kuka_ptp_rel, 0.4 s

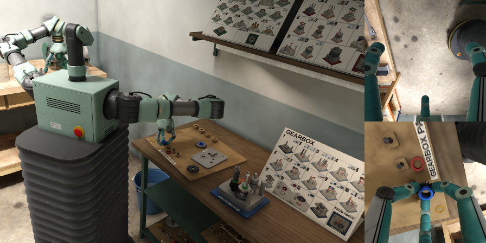R joints 84 54 -101 126 -131 95 130, 386 -239 55, 0 0 -100, -10 100 0, 25, tips 0 -20 146, 18 11 146, -18 10 146. L joints 120 64 -100 88 -130 137 -118, 460 451 320, 0 0 -100, 0 -100 0, 142, tips 0 82 147, 71 -41 147, -71 -41 147. Torso joints 355. Base. Camera -868 -699 842, 86 25 -44, 32 -94 9

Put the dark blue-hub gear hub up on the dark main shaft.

R: PTP_REL {A1 0.02, A2 0.04, A3 0.06, A4 0.01, A5 0.03, A6 0.08, A7 -0.07}
R: GRIP(10.4)
